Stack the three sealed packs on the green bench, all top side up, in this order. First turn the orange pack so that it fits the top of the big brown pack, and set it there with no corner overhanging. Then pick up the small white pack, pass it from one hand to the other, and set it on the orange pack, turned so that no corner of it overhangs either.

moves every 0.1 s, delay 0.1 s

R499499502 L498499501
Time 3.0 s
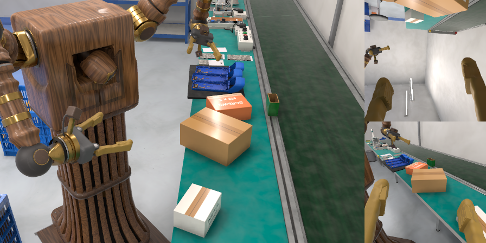C532 R463632446563516576571528435100e394564445 L524632574508523403594530514100e522552598

R499500503 L500501502500501499500
R500502507501500501494 L503503502501503497496
R502506515502501502500 L507507503503506494500
R504510524503501504493 L512511504505510491496
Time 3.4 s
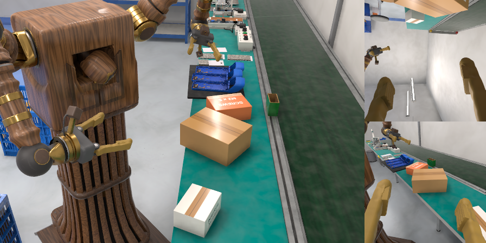C532 R463632447563516576571528435094e394564445 L525633574506523403595528513096e522553598

R506514533504501505500 L517515505506512488500
R507518540505501507493 L520517505507514487496
R508520544506502508500 L521518505507515486500
R508522546506502508493 L521519505507516485497
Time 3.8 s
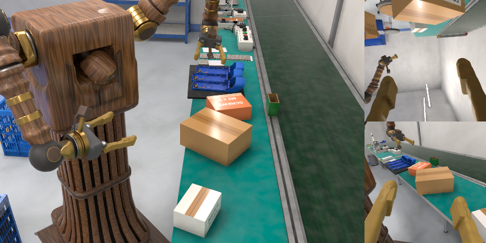C532 R465637458563516576568536436080e397564446 L530638575496530405599515500088e523554598

R509522546507502508500 L520519505508516485500
R509522547507502508494 L521519505508516485496
R509521547506502508500 L521519505508515485500
R508521547506502508493 L521519505508515485497
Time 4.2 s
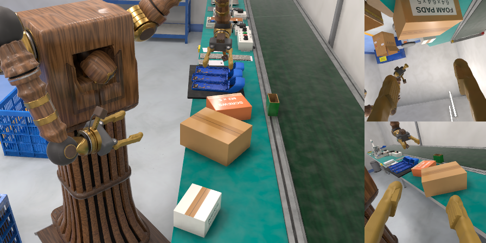C532 R469645473564515576562547438067e403566448 L538644576483539410598499481081e526557597

R508521547506502508500 L521519505507515485500
R508522547506502508493 L521519505507516485496
R509522547507502508500 L522519505508516485500e511513485
R509521547506502508493 L522519505508516485496e511513484
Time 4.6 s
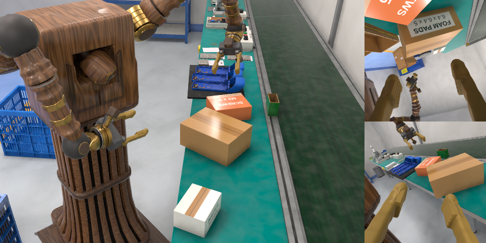C532 R472652488564516575556557440053e410570450 L545651578475550417592484463074e528560596

R509521546507502508500 L522518505508515485500e510513484
R509521546506502508494 L522518505508515485497e510514486
R509522547506502508500 L522519506508516485500e510515486
R509522547506502508493 L522519506508516485496e510515485
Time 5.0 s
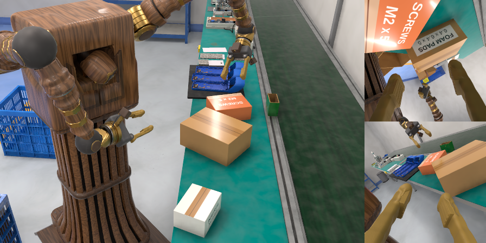C532 R476660504564516575549567444040e418577452 L553658579470562427579473445067e531563593

R508522547507502508500 L522519506507516485500
R508521547507502508493 L522518505507515485497
R508521547506502507500 L523518505507516485500
R509521547506502508493 L523518505508516485492
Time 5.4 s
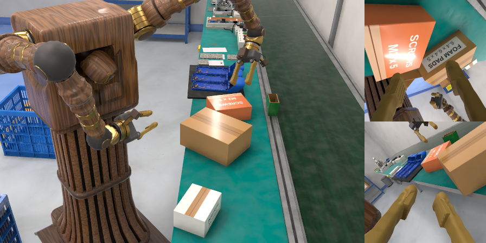C532 R479667519564515575541576449026e427587455 L561664580469572438562466429060e533567591

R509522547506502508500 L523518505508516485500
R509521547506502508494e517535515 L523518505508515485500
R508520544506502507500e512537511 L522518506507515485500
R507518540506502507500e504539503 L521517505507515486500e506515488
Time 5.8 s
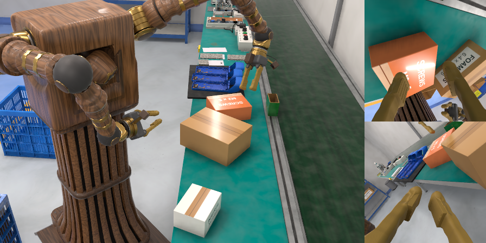C532 R483676537564516575532583455013e436601462 L570672582472583452539464415052e535571588

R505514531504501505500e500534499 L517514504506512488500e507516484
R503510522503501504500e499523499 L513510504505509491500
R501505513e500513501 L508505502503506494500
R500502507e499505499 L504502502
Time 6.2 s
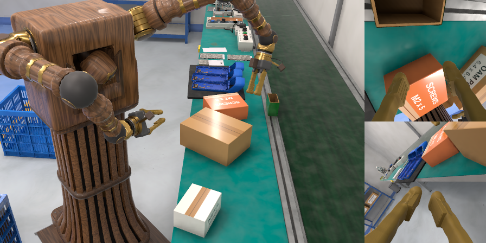C532 R485680545564516575527587458013e436609463 L575676583477589460525465409052e536574586

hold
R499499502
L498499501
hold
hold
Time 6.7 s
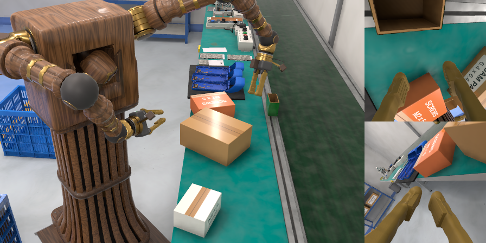C532 R486680546564516575527587458013e436610464 L576676583477589461522466409052e536574585

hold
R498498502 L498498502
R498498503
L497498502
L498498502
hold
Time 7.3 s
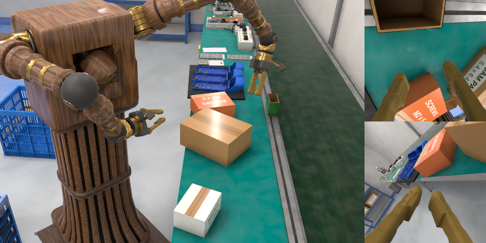C532 R485680546564516575527587458013e436610464 L575676583477589461522466409052e536573585

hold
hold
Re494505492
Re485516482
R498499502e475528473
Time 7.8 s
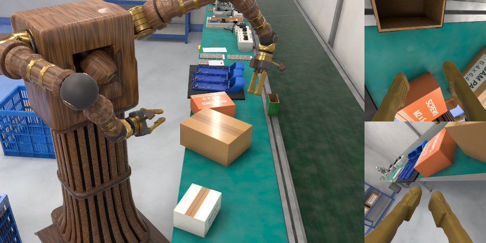C532 R485680546564516575527587458013e435612462 L576676583477589461522466409052e536573585

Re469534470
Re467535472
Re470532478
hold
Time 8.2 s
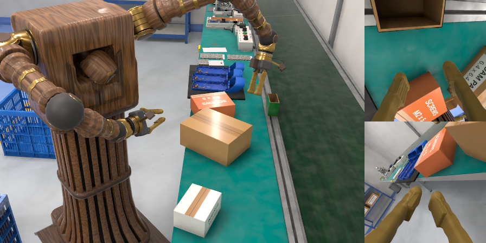C532 R485680546564516575527587458013e428620455 L575676583477589461522466409052e536573585

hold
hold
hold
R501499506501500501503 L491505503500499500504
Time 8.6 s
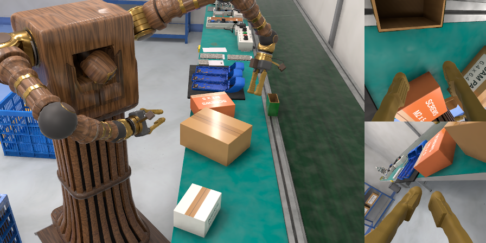C532 R485680546564516575527587458013e423626452 L575676583477589461522466409052e536574585

R504501510503501502500 L482512505
R509504518505502503500 L470522509
R513507525506503505500 L461529512500498500500
R517509529507503506500e511521521 L456530512
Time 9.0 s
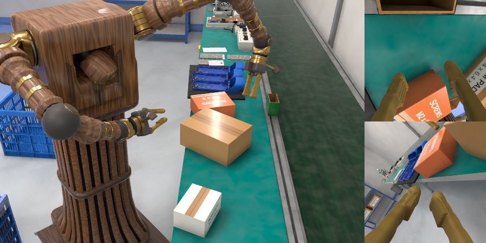C532 R488682550565515575523590462016e426629456 L568682585478589461524466409056e536573588

R519510532507503507500e511523524 L457527510
R520510532508504507500 L462517504
R520509532508504507500 L469508497
R520509531508504507500 L473501492
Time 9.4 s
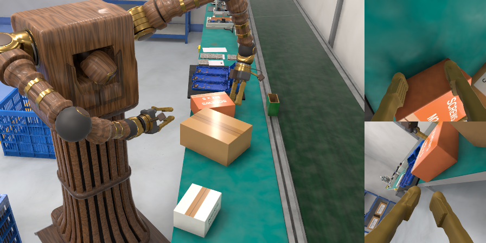C532 R495685559566513574516594469016e429635463 L556689587478589460525465409056e536574591

R519509530507503507500 L473499488500500500500e499495486
R518506524505502505500 L474499486
R516503517503502503500 L475499486
R514501510 L479499489
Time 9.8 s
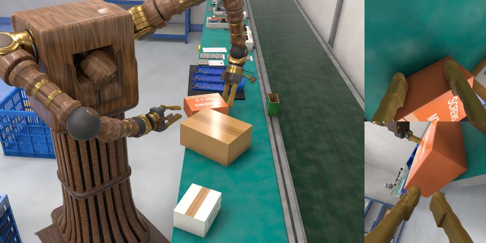C532 R502688568568512573508597476016e433641473 L548690583479589460524466409056e535570591

R512499507e502504507 L484499493
R508499505500500501500
R508497505 L491499498
R508494505 L491496498
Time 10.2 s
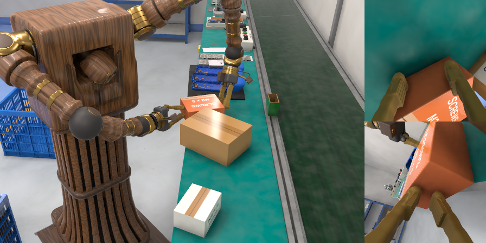C532 R504689569568513573507597476015e434642476 L545690581480590461524466409056e534568591

R508489505 L492491499
R507481505 L491483498
R506473504 L490476498
R506474504 L490477497
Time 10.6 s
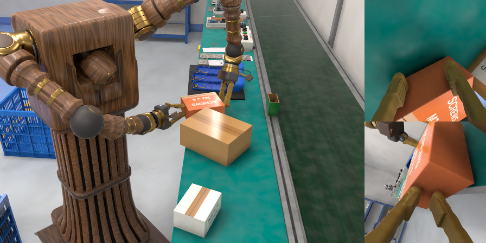C532 R505686570567513573506597477015e435641476 L545687581481590461524466409056e532566591

R506478505 L490482498
L491489497
hold
R506494504
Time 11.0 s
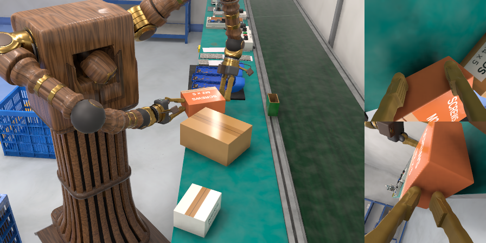C532 R505681570568513573506597477015e436635474 L545681581481590461524466409056e529561589

hold
hold
R506489505e499501499 L490492497
R506481505500502500500 L491484497499502503500
R506466506500503500500 L491469495499504503500
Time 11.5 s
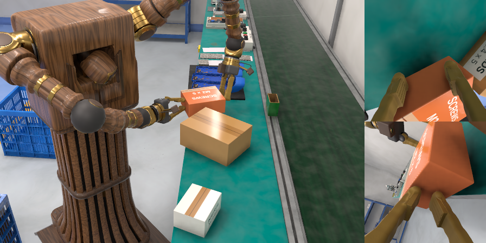C532 R505680570568513573506597477015e436635474 L545680581481590461524466409056e529561588

R506453506500504500500 L492457492499506502500e483479468
R507447503500506501500 L493450485499510502500e478476462
R507449497500508501500 L494452475499513502500e478480458
R509463488500509502500 L496466462499517503500e485491456
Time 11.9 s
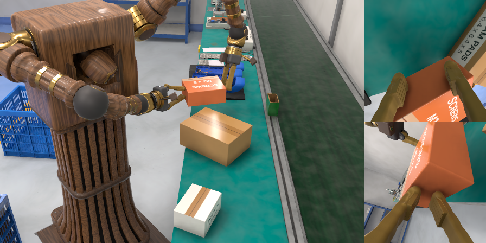C532 R505666570571514569505597476015e440624473 L545667579478590463517466407056e523553582

R511477481500510502500 L497480452499519503500e492502455
R513489475500511502500 L498492446499520503500e498511455
R514494473500512502500 L498497444499520503500e500515455
R515496471500512502500 L496499443499520503500e501518456
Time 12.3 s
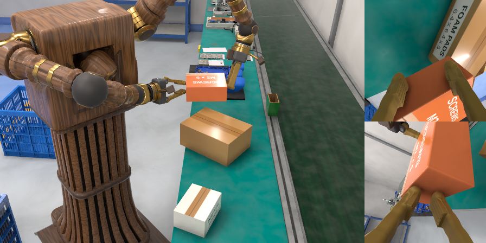C532 R506659562578516560499597476015e440612470 L548660561470590470494467406056e517550567

R515497471500512502500 L495499444499520503500e501520457
R516497469500512502500 L495499444499520503500
R517498468500512501500 L494499445499520503500
R518498468501512501500 L494500445500520502500
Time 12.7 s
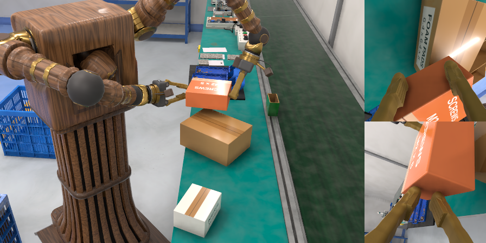C532 R508659554584518552494597476015e439610468 L549660544463590477475466409056e516552559

R518498467501512501500e490502485 L493500446500519502500
R519497466501513502500 L492500446500519502500
R519498466501513502500e493494489 L492500447500519503500
R520501466501512502500e496492494 L491503449500519502500
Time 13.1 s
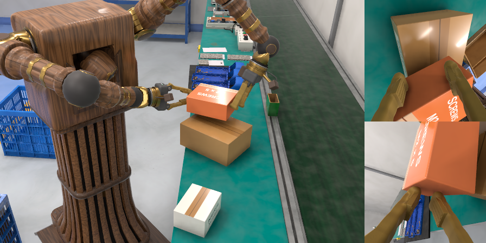C532 R512659544589520542489597478015e437609465 L550660525459590486455467417056e514557548

R519505467501511501500e496496494 L491507454500518502500
R516511473501509500500 L491513466500513502500
R512516481500507500500 L491518481501508502500
R509515488 L491517494
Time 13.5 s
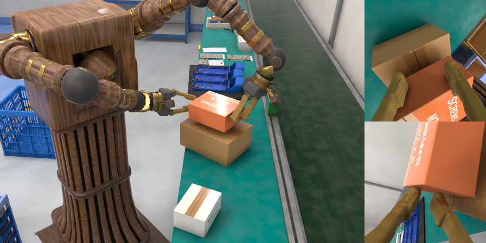C532 R515662536592521533485597481015e437607464 L550663510457590494440467428056e514565539

R508510492 L492512500
R507504494 L492506503
R507501494
L492501505
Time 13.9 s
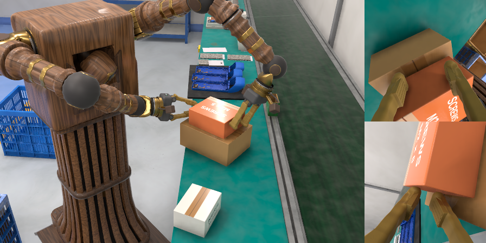C532 R516666535593521532485597481015e437610465 L549667508457590495438466429056e515569537

hold
hold
R501499498 L497500501
R496498503 L502499496
R488496509e498505498 L509496490501500502500
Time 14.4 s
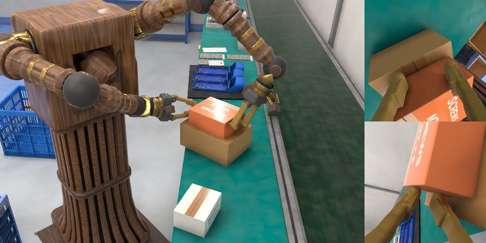C532 R516666535593521531484597481015e437610465 L549667508456590495438466429056e515570537

R481493515501500500503 L516492486
R479492509502498501500 L514488488498500502500
R482491496503495503506 L507484493496500503504
R480489477506490506500 L502474496493500506500
